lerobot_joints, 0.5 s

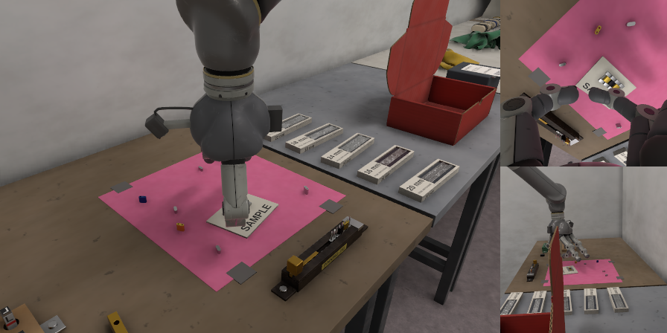R joints -33 37 -14 96 -7 56 51, 602 213 51, 3 -4 -100, 66 -75 5, 13, tips 0 -19 157, 30 124 157, 0 17 160, -30 124 157. Torso joints 687. Base. Camera 316 577 379, 50 -71 -49, -82 -58 0
{"j1.pos": -33.4, "j2.pos": 37.0, "j3.pos": -14.1, "j4.pos": 95.7, "j5.pos": -7.2, "j6.pos": 55.9, "j7.pos": 50.8, "grip.pos": 8, "thumb_x.pos": 0.0, "thumb_y.pos": -19.0, "thumb_z.pos": 157.4, "index_x.pos": 30.3, "index_y.pos": 124.4, "index_z.pos": 157.2, "middle_x.pos": 0.0, "middle_y.pos": 17.1, "middle_z.pos": 159.9, "ring_x.pos": -30.3, "ring_y.pos": 124.4, "ring_z.pos": 157.2, "t1.pos": 686.9, "forward.pos": 0.0, "left.pos": 0.0, "turn_left.pos": 0.0}

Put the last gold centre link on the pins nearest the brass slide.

{"j1.pos": -34.9, "j2.pos": 49.0, "j3.pos": -18.5, "j4.pos": 76.4, "j5.pos": -5.5, "j6.pos": 66.8, "j7.pos": 65.9, "grip.pos": 8, "thumb_x.pos": 0.0, "thumb_y.pos": -18.3, "thumb_z.pos": 156.6, "index_x.pos": 30.3, "index_y.pos": 124.4, "index_z.pos": 157.1, "middle_x.pos": 0.0, "middle_y.pos": 17.2, "middle_z.pos": 159.8, "ring_x.pos": -30.3, "ring_y.pos": 124.3, "ring_z.pos": 157.2, "t1.pos": 686.9, "forward.pos": 0.0, "left.pos": 0.0, "turn_left.pos": 0.0}
